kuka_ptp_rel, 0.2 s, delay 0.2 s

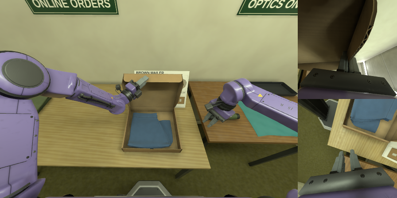R joints 118 78 62 119 73 103 -111, 409 -297 254, -8 16 -98, 88 48 0, 20. L joints 129 9 21 107 -62 80 -123, 615 19 364, 74 -66 17, -22 1 98, 7. Torso joints 827. Base. Head 0 48. Camera 127 0 742, 67 0 -74, 0 -100 0

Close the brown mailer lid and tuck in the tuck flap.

L: PTP_REL {A1 3.05, A2 0.91, A3 0.60, A4 0.75, A5 2.94, A6 -8.49, A7 7.67}
L: GRIP(5.6)
